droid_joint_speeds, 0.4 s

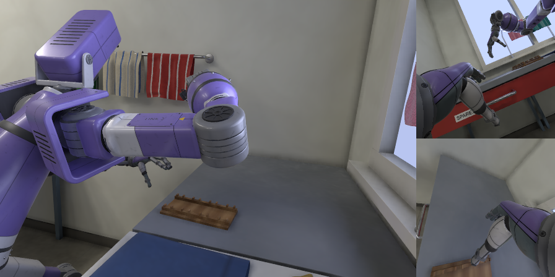R joints 141 75 -81 128 79 -91 62, 464 -275 942, -9 2 -100, 98 -18 -9, 96, tips 15 -12 123, 21 102 125, 4 106 125, -13 107 122. L joints 55 38 -30 98 125 -51 -72, 488 38 763, 6 -78 -62, -26 59 -77, 96, tips 15 10 123, 21 -104 125, 4 -104 126, -13 -104 122. Torso joints 261. Base. Camera -189 -773 1157, 76 62 -21, 64 -76 6

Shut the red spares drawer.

[0.00, 0.00, 0.00, 0.00, 0.00, 0.00, 0.00, 0.00, 0.000, 0.000, 0.000, 0.000, 0.000, 0.000, 0.000, 0.000, 0.000, 0.000, 0.000, 0.000, -0.03, 0.11, 0.04, 0.06, 0.09, -0.01, -0.01, 0.00, 0.000, 0.000, 0.000, 0.000, 0.000, 0.000, 0.000, 0.000, 0.000, 0.000, 0.000, 0.000, 0.000, 0.000, 0.000, 0.000]
